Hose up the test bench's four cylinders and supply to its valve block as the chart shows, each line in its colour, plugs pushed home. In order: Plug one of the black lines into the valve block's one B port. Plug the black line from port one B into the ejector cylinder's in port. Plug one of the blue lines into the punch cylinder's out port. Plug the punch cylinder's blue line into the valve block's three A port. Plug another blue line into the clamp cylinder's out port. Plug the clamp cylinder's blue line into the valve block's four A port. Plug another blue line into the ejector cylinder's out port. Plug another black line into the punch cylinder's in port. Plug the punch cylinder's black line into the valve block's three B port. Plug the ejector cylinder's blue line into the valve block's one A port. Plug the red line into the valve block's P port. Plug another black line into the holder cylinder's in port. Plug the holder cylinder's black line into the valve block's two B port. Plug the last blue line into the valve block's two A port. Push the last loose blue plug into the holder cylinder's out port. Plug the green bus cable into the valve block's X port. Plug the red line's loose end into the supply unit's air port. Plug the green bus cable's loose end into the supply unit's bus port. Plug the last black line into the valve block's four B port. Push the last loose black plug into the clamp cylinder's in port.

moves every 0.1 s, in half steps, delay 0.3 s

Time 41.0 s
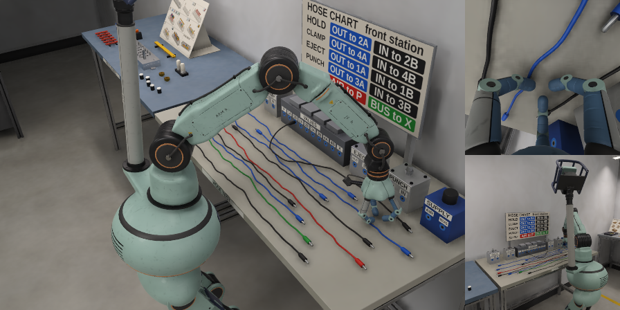C534 R593748524507599488586500550025t500479633i517510633m482511633e522632540

R506458498
R514442490504500494500
R531442479512500484500
R543448469519502477500
R553456464521502473500
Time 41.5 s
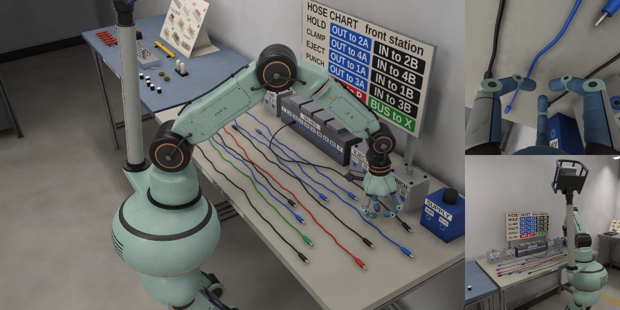C534 R594744524507599488586500550023t500480633i517510633m483510633e521630540

R551464466519502475500
R541472471515502478500
R527482481510502486500
R512494492504500494500
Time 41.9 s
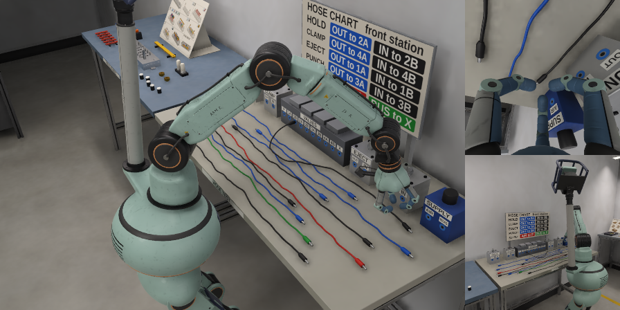C534 R605731517525597502585478548023t500480633i517510633m483510633e517626534

hold
R500500500
hold
R500510506502502498500
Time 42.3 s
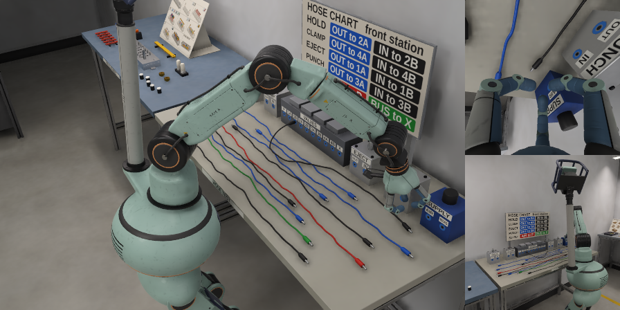C534 R610728514532594507583468546023t500480633i517510633m483510633e517626530

R500530516502508496500
R501548526502512496500
R503558532504514494500
R503556526504512494500
R500546516502506496500
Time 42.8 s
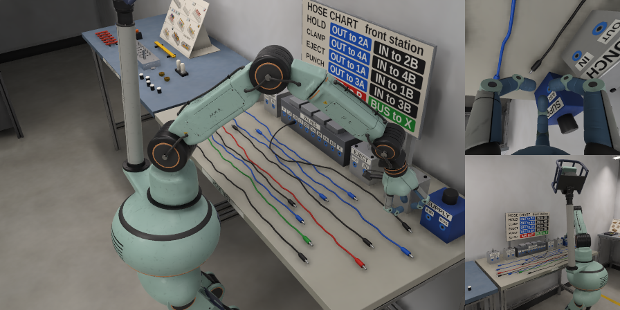C534 R610731516534594507584466543023t500480633i517510633m483510633e517627531

R500536508500502498500
R500534504
R500524500
hold
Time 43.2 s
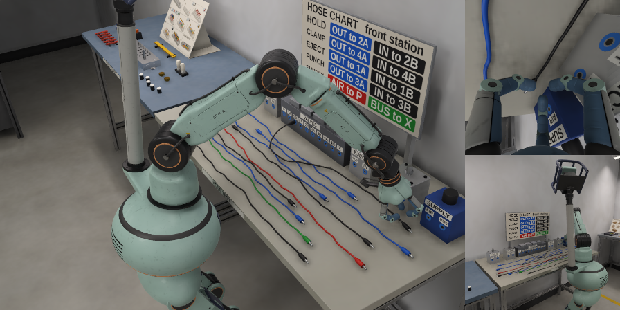C534 R611742521538592507586462536023t500480633i517510633m483510633e521631533

hold
R500502500
hold
hold
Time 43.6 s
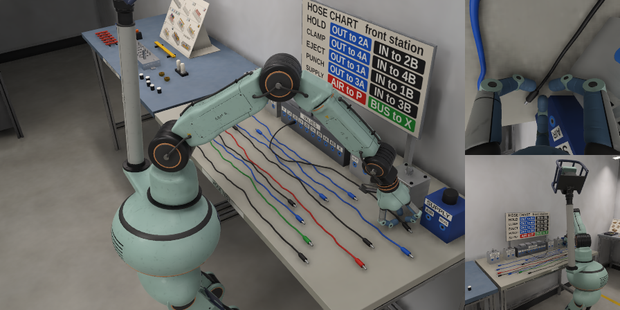C534 R611747522538592507586462535023t500480632i517510633m483510633e523633533

R502500500t500505500i495498500m504497500
R502498500
R502498502498500504500t500502500i498499500m502499500
R500500502496498508500t500501499i497498498m503498498
R500504502496494512500t500499500i500499500m501500500
R500504500496494514500t500501499i497498498m503498498
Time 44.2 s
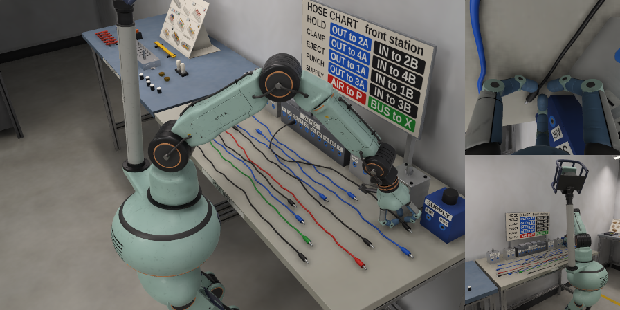C534 R611747522538592506586462536018t500483633i515509633m485509633e523633533

R500506500496496510500t500502499i497498498m503498498
R498508502
Ri498499499
Rt500500501i502501502m498501502
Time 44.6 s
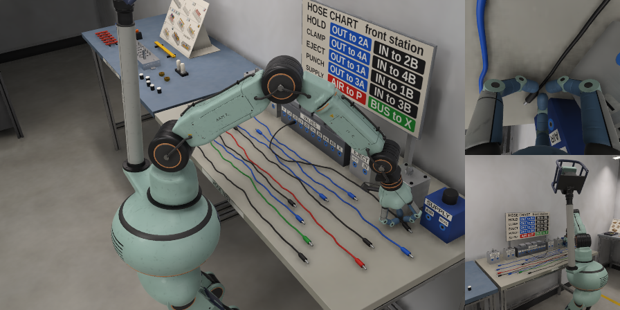C534 R610748522530595504587471539013t500485632i512507632m488507632e524635533

hold
hold
Ri502501501
hold
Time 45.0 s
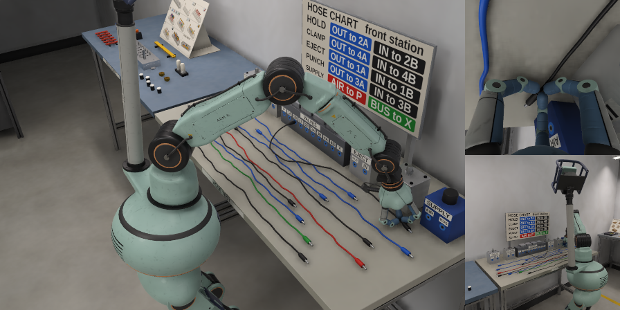C534 R610749522529596504587472540008t500486631i509505630m490506630e525636534

R500502500i502501501
R500506500m499500501
R500510500
R500500500t500499501m498500501
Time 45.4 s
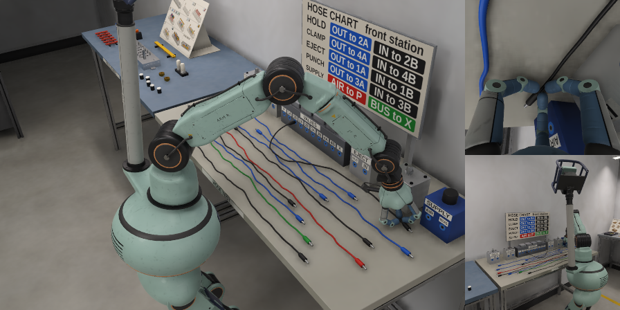C534 R610749522529596504587472540011t500486632i512507632m488507632e525636534

hold
hold
Ri501501501
hold
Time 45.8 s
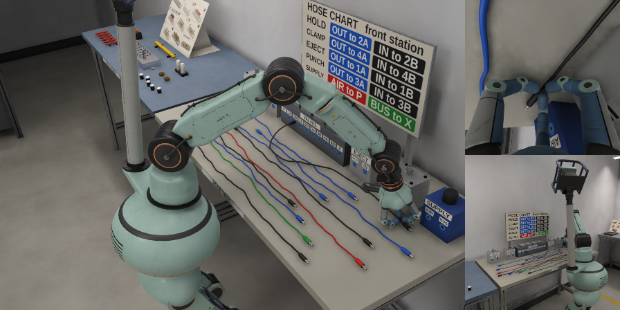C534 R610749522529596503587472540011t500487632i512507632m489508632e525636534

hold
R500502500t500505500i497498501m503497501
R500504500i496498500m504497500
Rt500505500i496497500m504497500
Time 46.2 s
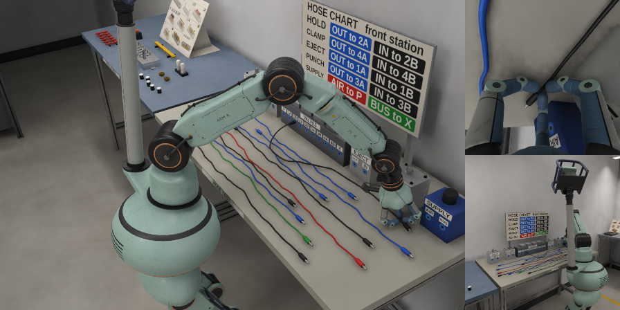C534 R610749522529596504587472540013t500486633i512507632m488508633e525636534

R498504500t500505500i496497500m505497500
Rt500505500i496497500m505497500
Rt500505499i500499500m505497499
Rt500502498i498498498m503498497
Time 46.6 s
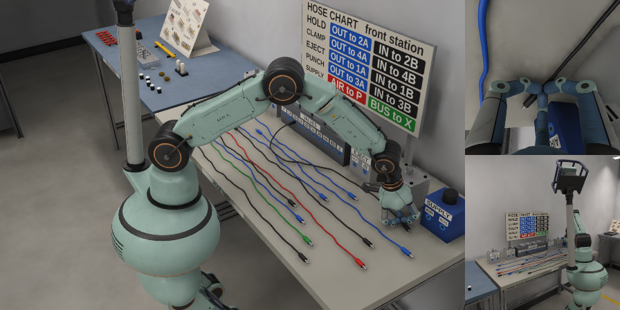C534 R610749522529596504587472540003t500491633i509505632m491505633e525636534

Rt500505496i495496496m506496495
hold
R502498500
R500480500
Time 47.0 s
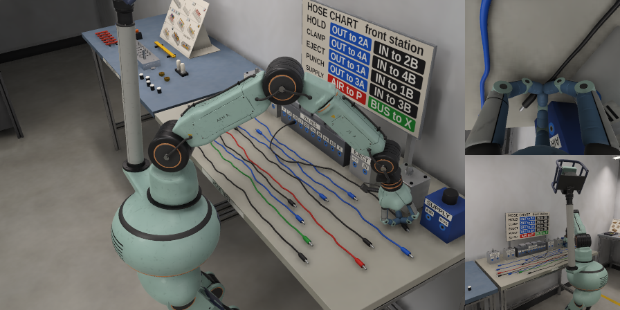C534 R610749522529596504587472540001t500493634i507505632m492505634e525636534

R498460500
R498450498
R498454498
R498474500i497498498
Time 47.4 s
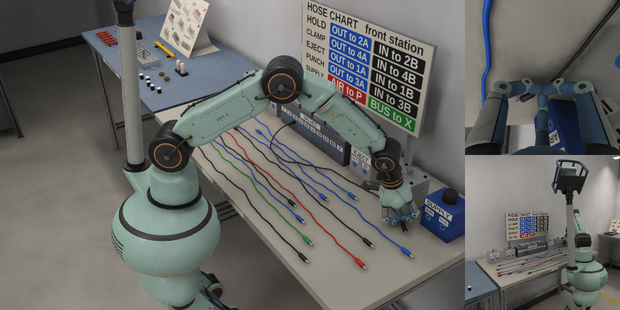C534 R610746522529596504587472540000t500493633i506504632m492505634e524635534

R500492500
hold
hold
hold
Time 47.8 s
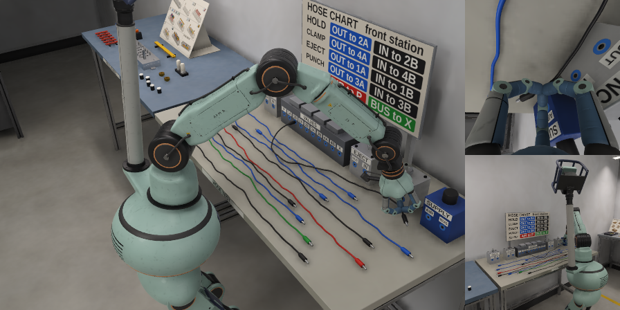C534 R609738522529596504587472540000t500493633i506504632m492505634e521630534

R492494502498490500500t500505497i496497498m507495495
R482490505498480502500t500508495i493495495m510494492
R474484507498474504500t500509493i491494493m512492490
R470482509498468504500
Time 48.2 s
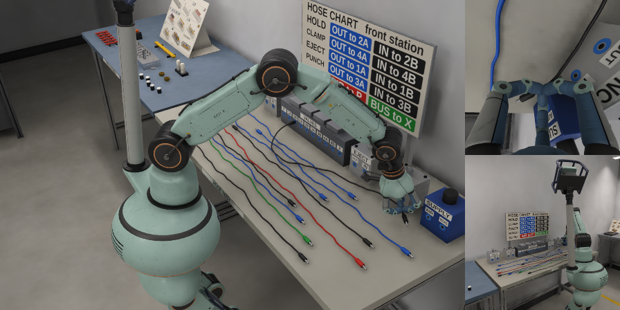C534 R609738522529596504587473541000t500493633i506504632m492505634e521630534

R468482511498464504500
R470482511498464504500
R470484513496464504500m512492490
R472484513496464504500
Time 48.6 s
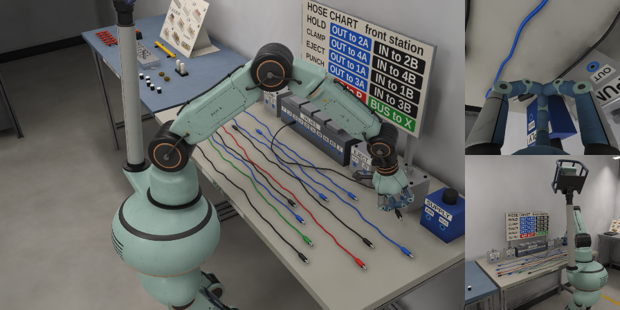C534 R603735524525596508576475560000t500493633i505504632m492505634e518626534

R472488513498464504500
R474488515496464504500
R476490515496464504500
R475490517496464504500
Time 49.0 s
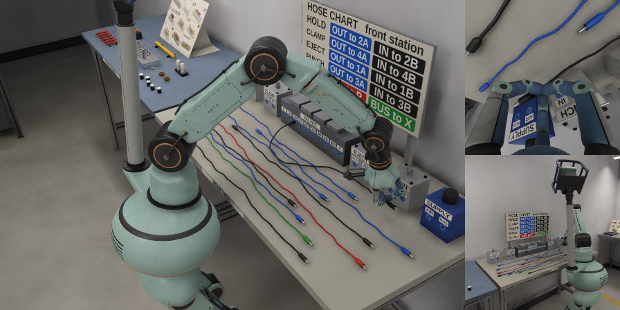C534 R597732526521597511560479577000t500493633i505504632m492505634e514622535

R475492517496464502500
R477494517496464502500
R479496519496464502500
R479496519496464502500
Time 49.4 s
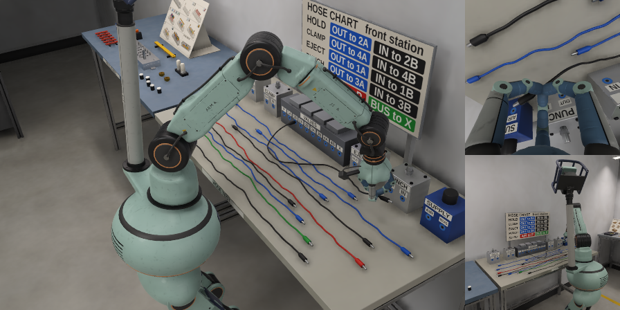C534 R591729530515598513534483593000t500493633i505504632m492505634e511619537

R481498519494464502500
R483498519494464500500
R483500521496462500500
R483502521496464500500
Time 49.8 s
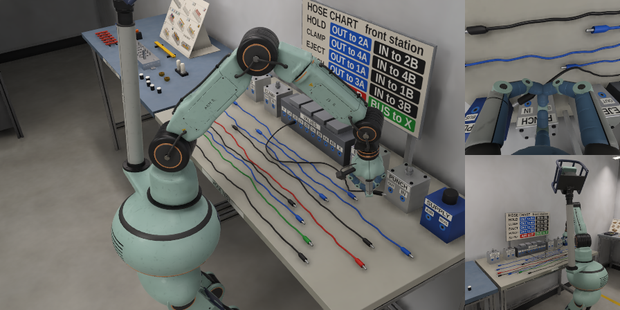C534 R586728534511599513510486599000t500493633i505504632m492505634e509617539

R485502522496464500500
R485504524496464500500
R485506526496464500500
R485508528496464498500
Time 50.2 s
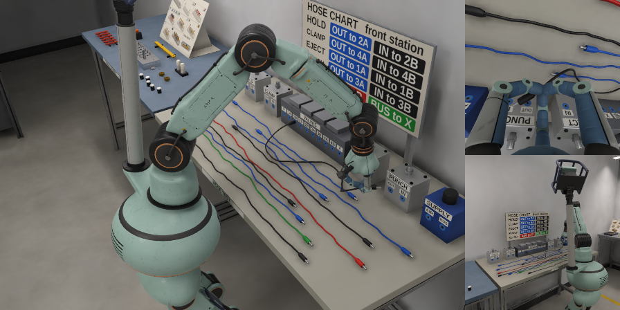C534 R582729538508599511482490598000t500493633i505504632m492505634e508616541

R485508530496464498500
R483508529496464496500
R485508532496464496500
R485508532496466498500
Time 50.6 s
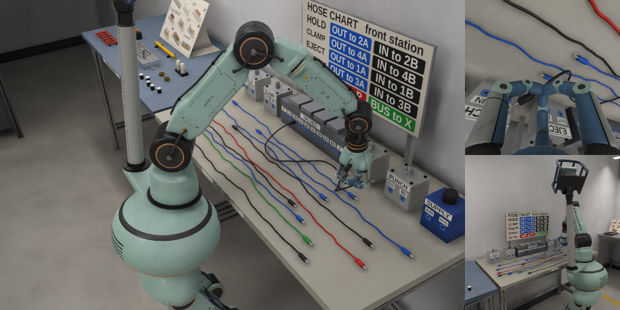C534 R579730544505599510453494588000t500493633i505504632m492505634e507615544

R489510530496466498500
R491512528498466498500
R497514530498474498500
R503518534498484498500
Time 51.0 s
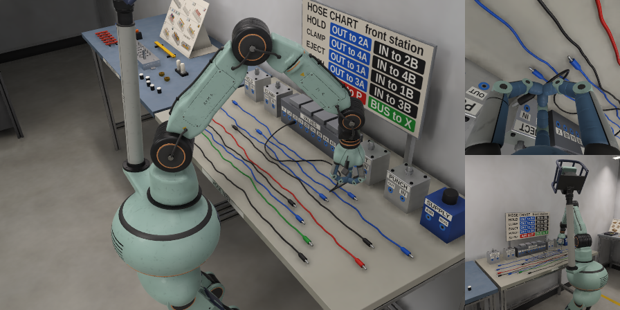C534 R575732551506600508430498572000t500493633i505504632m492505634e506614547

R509522536
R513522532
R509514518t500507495
R504506506
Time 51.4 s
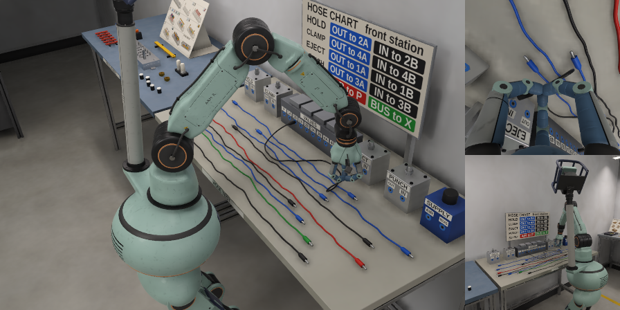C534 R575736558506600507419500559000t500494632i505504632m494504633e507615551

hold
hold
R504496492502508498500t500506496i493495494m509495493
R508492484502516498500t500498498i501499497m501500496
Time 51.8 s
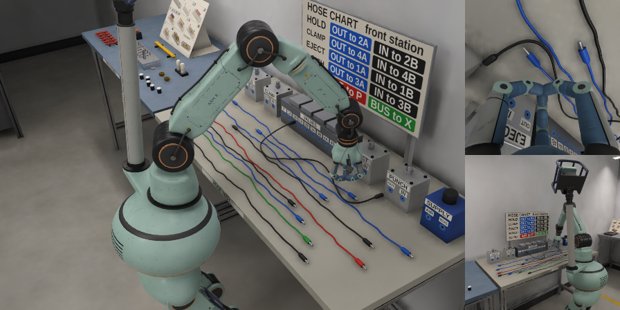C534 R577738562506600507419500559000t500494632i505504632m494503633e509617553

R511490476504524498500t500489501i509504500m492505499
R515488472504530498500t500486502i512506501m489507500
R521488473504532496500t500490501i509505502
R523490475504532496500i505503501m495503501
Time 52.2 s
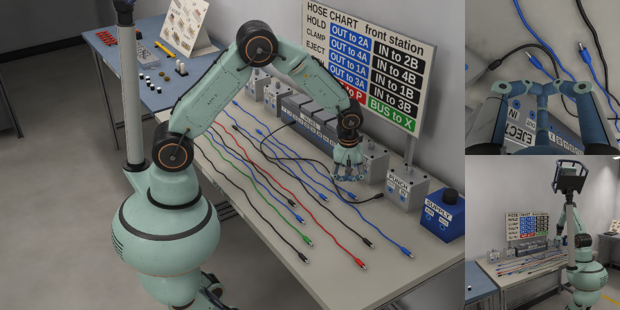C534 R578737560507599508424500566000t500492631i507504631m493504632e509617552

R523494477504534496500
R525496477502532496500
R529498479502532496500
R529498481502532496500
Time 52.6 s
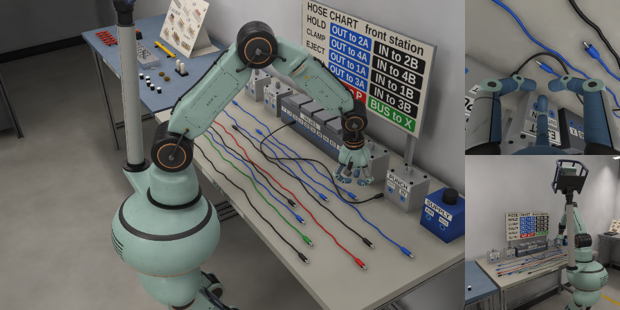C534 R583735554512599509443499582022t500481633i517510632m483510632e509617549

R524500485502526496500
R518500491502518496500
R510500496
R504500498500502500500
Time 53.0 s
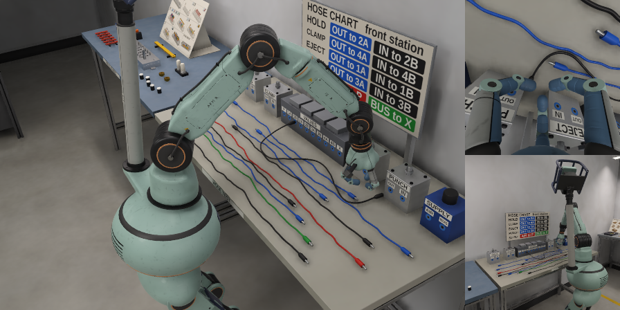C534 R588734550516598508462499593023t500480632i517510632m483510632e510618547

R500500500
hold
hold
hold
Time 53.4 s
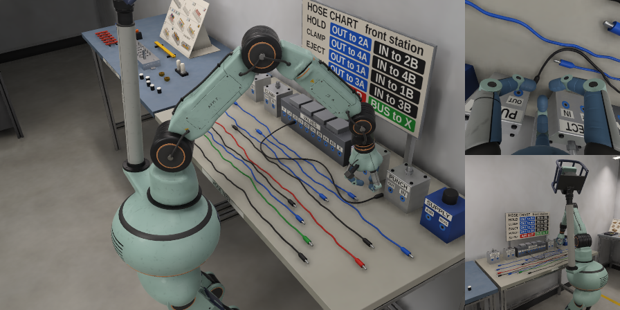C534 R591734548518598508470498595023t500480632i517510632m483510632e511619546

R510524504
R518546509
R516552508
R510546506
R504540502
R502534500
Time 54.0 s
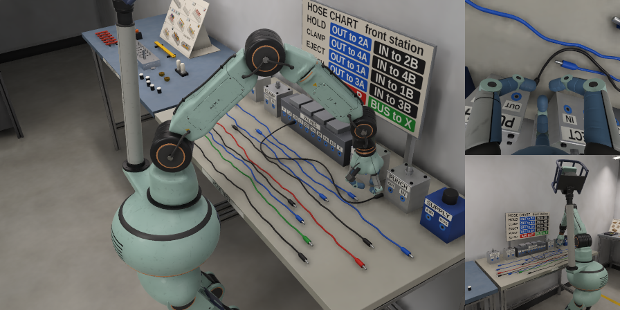C534 R593739549518598508470498595023t500480632i517510632m483510632e515622547

R500520500500502500500
hold
hold
hold
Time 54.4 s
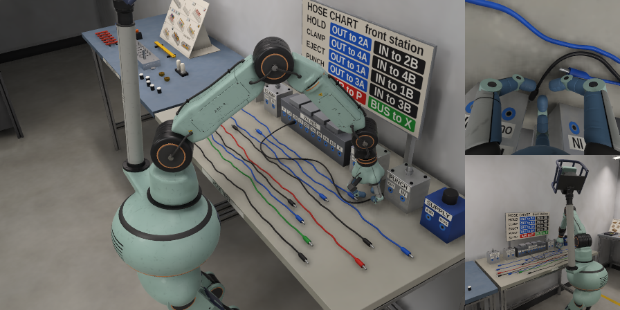C534 R594748550518598508470498595023t500480632i517510632m483510632e519628547

hold
R500504500
R500506500498498500500
R500508500
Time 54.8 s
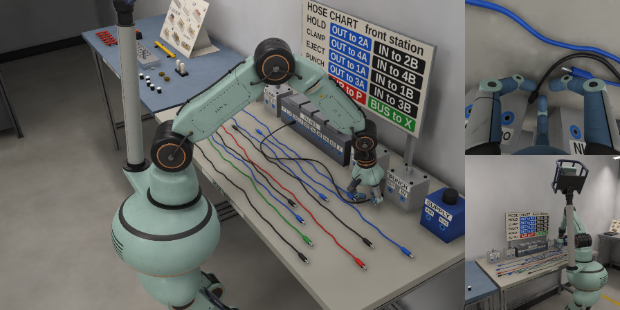C534 R594749550518598507471498596023t500480632i517510632m483510632e520628547

R500510500
R500500500i501500501
hold
hold
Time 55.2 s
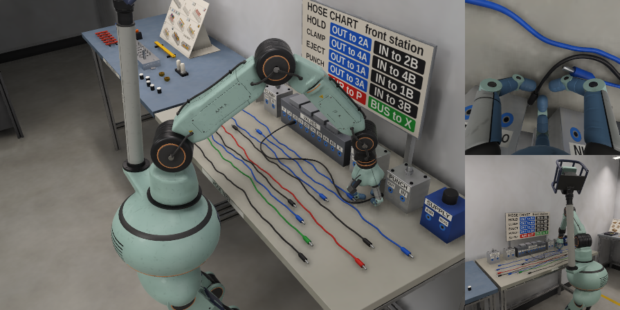C534 R594750550518598507470499595023t500480632i516510632m483510632e520629547

R500500500
hold
Ri501501501
Rt500505500i497498501m504498500
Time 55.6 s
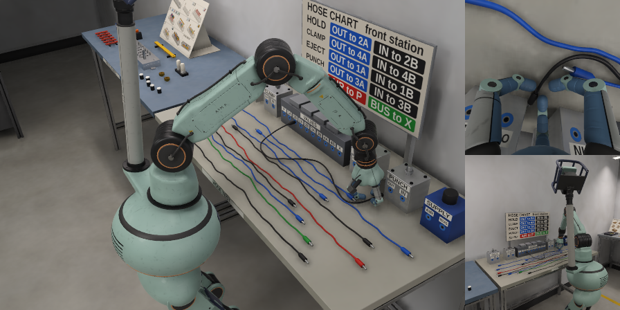C534 R594750550518598507470499595023t500480632i517510632m483510632e520629547

R504502500i496498501
R508502500502502500500t500505500m504498500
Rt500504500i496498500m504497500
R504504498500500500500t500504500i496498500m504497500
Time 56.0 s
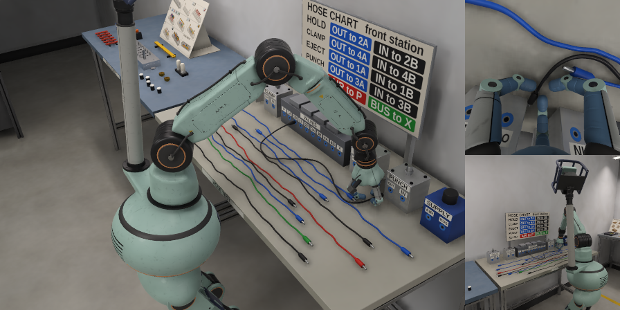C534 R594749550518598507470499595021t500482632i516509632m484509632e520628547

Rt500504500i496497500m504497500
R502502496t500504500i496498500m504497500
Rt500504500i496498500m503496500
Rt500501500i496497500m503496500
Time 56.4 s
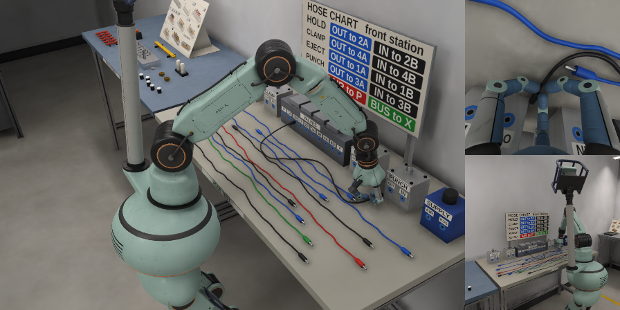C534 R595750550518598507471498596009t500487633i511507632m489507632e520629547

R502504500t500500499i496497500m503495500
Ri500499499m503495500
Rm504496500
R500504498m504496499
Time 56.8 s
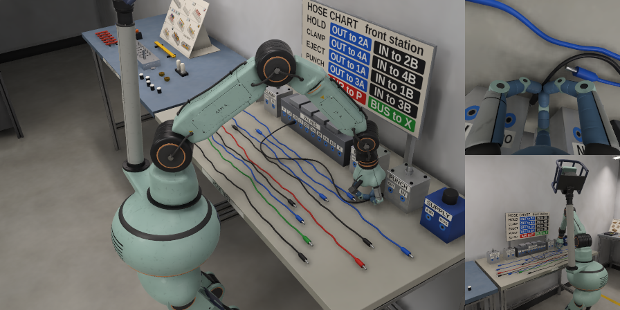C534 R595750550518598507470498596004t500490633i508506633m493506633e520629547

R484500492i499500499m500498499
R468492487t500503498i495498497m502497497
R470474489t500506496i492496495m505495495
R482458495t500505497i493497496
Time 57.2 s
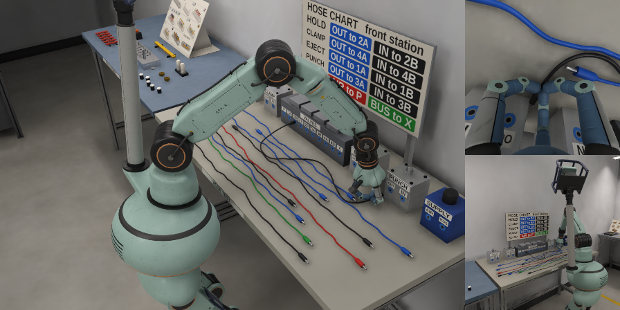C534 R595750550518598507470498596002t500488633i509504633m497504633e520629547

R490456502t500503498i495498497m503497497
R496462504
R500476502
hold
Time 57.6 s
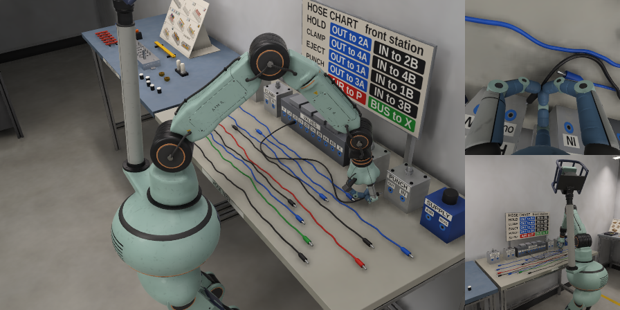C534 R590744547518598507471498596001t500488633i508504633m496504632e516623546

hold
R498500502500498500500
R486496514500490502500t500505497i494497496m505496496
R469492525498482504500t500507496i492496494m507494494
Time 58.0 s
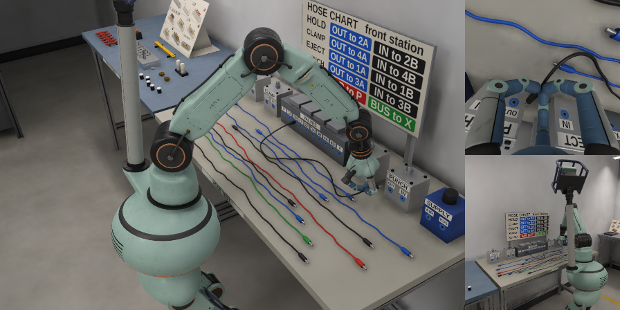C534 R589739548518598507471498596001t500488633i508504633m496504632e513620546

R455488537496474506500
R451484544496470506500i492495494
R463492545496472506500
R481504541496478506500
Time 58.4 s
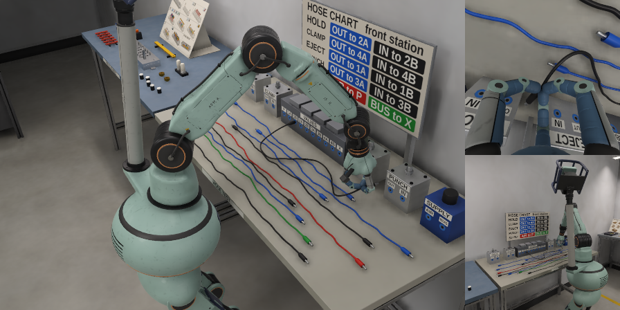C534 R586738551516598508464498593001t500488633i508504633m496504632e511619547

R501514538498488504500
R513518532
R511514518
R504504506
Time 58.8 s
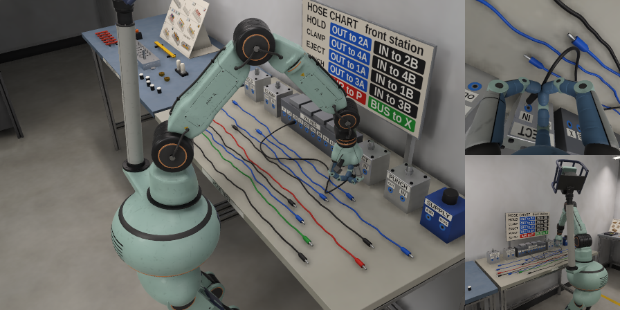C534 R577737560510599507446500584001t500489633i508504633m496504632e507616552

hold
hold
hold
hold
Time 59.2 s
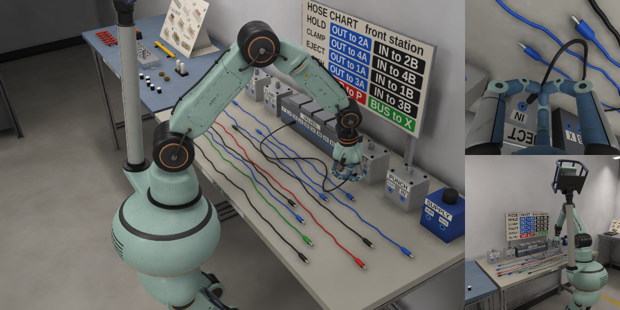C534 R579739565510599507444500583001t500489633i508504633m497504632e510618554

R504500502502504498500
R508500504502508496500
R510502504502512494500
R510504504
R508504506
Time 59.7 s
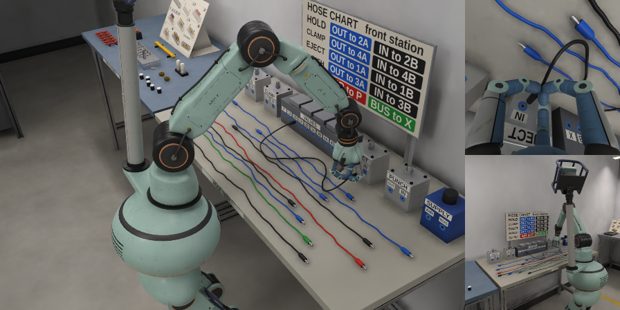C534 R579739565510599507445500584001t500489633i508504633m497504632e510618554

R508504506
R506506506
R508504506
R510498504
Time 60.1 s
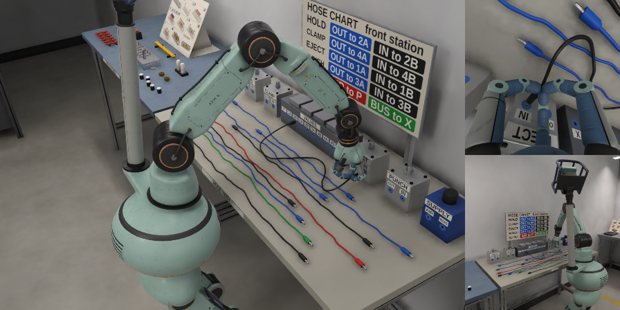C534 R582740566513599508450500587001t500489633i508504633m497504632e510619554

R512496504t500508494i490495492m509493492
R500500500t500510493i488493490m511492490
Ri487493489m512491489
hold
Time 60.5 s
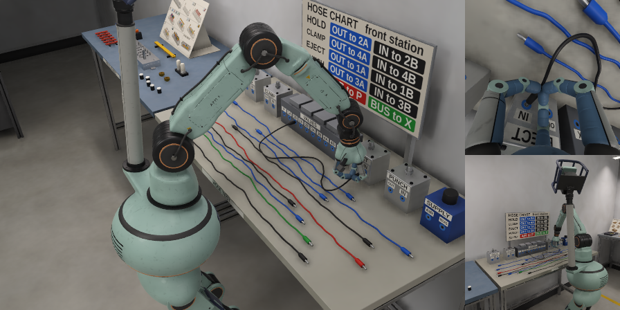C534 R583741567513599508450500587001t500489633i508504633m497504632e511620555

hold
hold
R500500500
R500498500t500509494i488494491m510493491
